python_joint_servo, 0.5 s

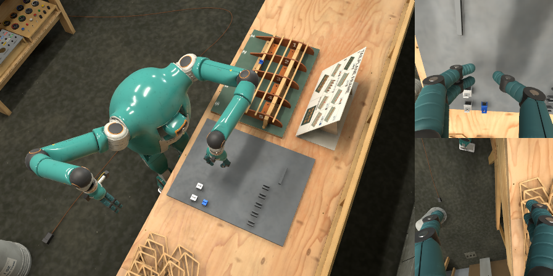R joints 101 131 -58 118 125 -110 10, 225 -455 236, 4 2 -100, 98 18 5, 126, tips 0 -75 146, 12 74 147, -12 74 147. L joints 119 40 -83 96 -68 86 98, 418 -5 108, -1 0 -100, 95 31 -1, 27, tips 0 23 146, 12 -22 146, -12 -22 146. Torso joints 467. Base. Camera 911 -470 1681, -35 30 -89, 73 68 -6
right.servo_j([1.767, 2.284, -1.004, 2.061, 2.183, -1.927, 0.172])
right.gripper.move(0.126)
right.move_thumb(0.000, -0.075, 0.146)
right.move_index(0.012, 0.074, 0.147)
right.move_middle(-0.012, 0.074, 0.147)
left.servo_j([2.085, 0.699, -1.443, 1.670, -1.188, 1.501, 1.703])
left.gripper.move(0.027)
left.move_thumb(0.000, 0.023, 0.146)
left.move_index(0.012, -0.022, 0.146)
left.move_middle(-0.012, -0.022, 0.146)
torso.move(0.467)
base.move(0.000, 0.000, 0.000)

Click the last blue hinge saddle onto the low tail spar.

right.servo_j([1.767, 2.285, -1.005, 2.060, 2.183, -1.926, 0.170])
left.servo_j([2.107, 0.360, -1.452, 1.215, -1.206, 1.532, 1.592])
left.move_thumb(0.000, 0.022, 0.145)
